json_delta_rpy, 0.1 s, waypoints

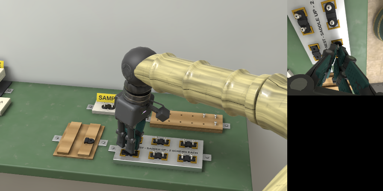R 766 26 845, 3 17 -99, -97 23 1, 7. Camera -6 -358 1533, 77 34 -54, 41 -91 0

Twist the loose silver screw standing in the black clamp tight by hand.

{"arm": {"position": {"x": -0.1, "y": -0.4, "z": 0.0}, "rotation": {"roll": 0.0, "pitch": 0.0, "yaw": -0.5}, "grip": 0.15}}
